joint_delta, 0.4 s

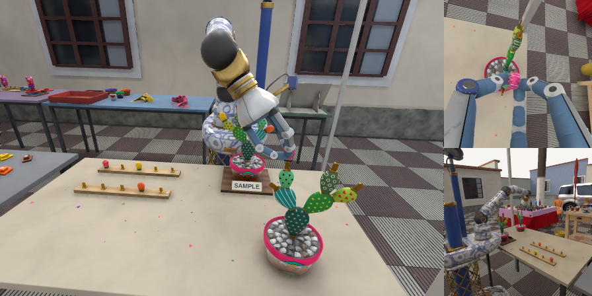R joints 1 45 12 57 30 66 16, 688 197 307, 17 61 -78, 95 -32 -4, 7, tips 0 -23 146, 5 4 144, -3 4 145. Torso joints 582. Base. Camera 1125 120 506, -90 -12 -41, -14 99 2

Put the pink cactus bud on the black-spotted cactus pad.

R501502502510501489493505t500531482i493481490m511478486 B500500500
